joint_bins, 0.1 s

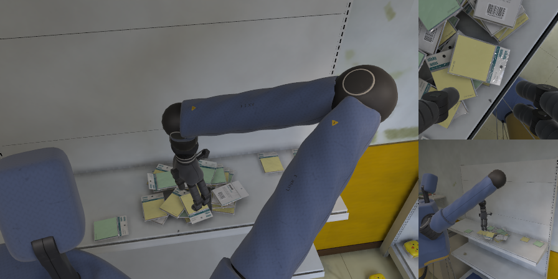R joints 128 21 -111 130 -64 19 -42, 553 -4 145, 6 0 -100, -50 -86 -3, 67, tips 0 -47 177, 15 43 178, -15 43 178. Torso joints 878. Base. Camera -138 -337 1082, 69 27 -67, 35 -94 -1

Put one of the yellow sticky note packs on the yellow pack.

126 129 126 127 130 125 97 108 128 129 128 128 128 128 128 128 128 128 128 128 128
